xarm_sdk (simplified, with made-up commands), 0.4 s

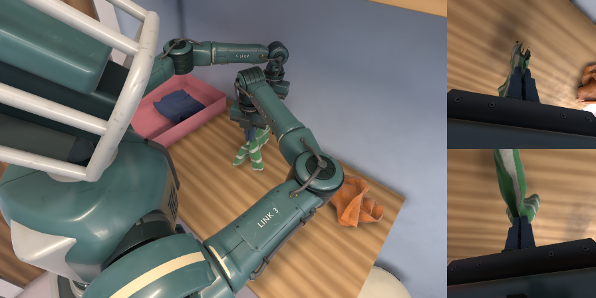R 452 101 951, 11 0 -99, 52 -85 6, 2. L 596 187 939, -6 -9 -99, 52 -85 5, 4. Base. Camera 78 -320 1475, 38 58 -72, 85 -53 2
right.set_servo_cartesian([451.6, 101.0, 951.2, 176.7, -5.4, 31.4])
right.set_gripper_position(16)
left.set_servo_cartesian([595.7, 186.9, 939.1, 177.4, 5.6, 31.0])
left.set_gripper_position(29)
base.move(0.0, 0.0, 0.0)

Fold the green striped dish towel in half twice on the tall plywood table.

right.set_servo_cartesian([499.3, 81.2, 949.0, 169.8, -5.6, 48.6])
right.set_gripper_position(0)
left.set_servo_cartesian([614.9, 202.3, 936.1, 170.3, 4.9, 46.4])
left.set_gripper_position(0)
base.move(-0.2, 0.1, 0.0)
